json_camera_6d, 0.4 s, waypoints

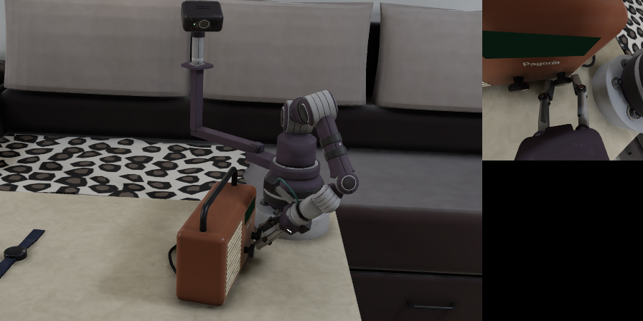R 44 151 1386, -60 42 68, 23 -72 65, 31. Camera 667, 4 -94 -35
{"arm": {"position": [0.044, 0.151, 1.386], "rotation": [-0.769, -0.548, -0.330, 0.235, -0.721, 0.652], "gripper": 0.031}}

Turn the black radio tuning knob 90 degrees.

{"arm": {"position": [0.044, 0.151, 1.387], "rotation": [-0.750, -0.598, -0.281, 0.242, -0.645, 0.725], "gripper": 0.022}}
